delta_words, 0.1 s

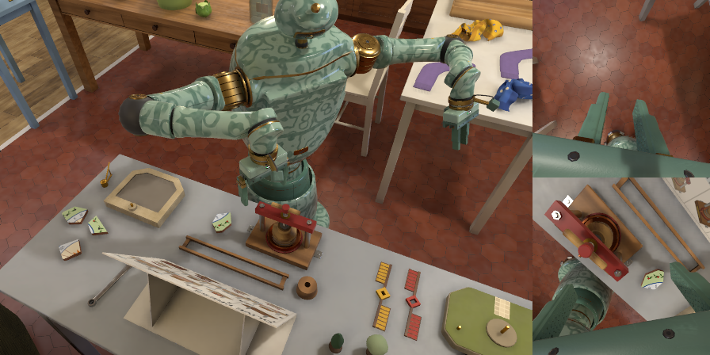R -12 759 659, 0 100 -1, -82 0 -57, 110. L 589 806 887, 22 94 -27, -79 0 -62, 30. Base. Camera 1008, -1 73 68, 100 1 0

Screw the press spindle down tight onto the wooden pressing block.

R left 10 up 6 near 1 tipleft 1 L right 1
